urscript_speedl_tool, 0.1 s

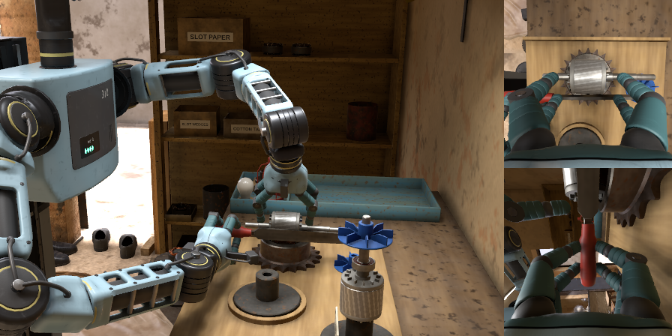R -48 458 1069, 24 5 97, -1 100 -5, 15, tips 18 -15 130, 19 16 130, -19 17 130, -19 -17 130. L 70 417 1078, 4 90 44, 99 1 -12, 81, tips 19 48 131, 19 -49 131, -19 -49 131, -19 48 131. Camera 1346, 0 29 96, 100 0 0

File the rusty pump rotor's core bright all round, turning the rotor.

speedl(in_tool([-0.029, 0.006, -0.049, 0.00, 0.00, 0.00]), a=5) # right
rq_move(255) # right
set_thumb([0.000, 0.000, 0.000]) # right
set_index([0.000, 0.000, 0.000]) # right
set_middle([0.000, 0.000, 0.000]) # right
set_ring([0.000, 0.000, 0.000]) # right
speedl(in_tool([-0.006, -0.007, 0.074, -0.01, 0.06, -0.02]), a=5) # left
rq_move(72) # left
set_thumb([0.000, 0.000, 0.000]) # left
set_index([0.000, 0.000, 0.000]) # left
set_middle([0.000, 0.000, 0.000]) # left
set_ring([0.000, 0.000, 0.000]) # left
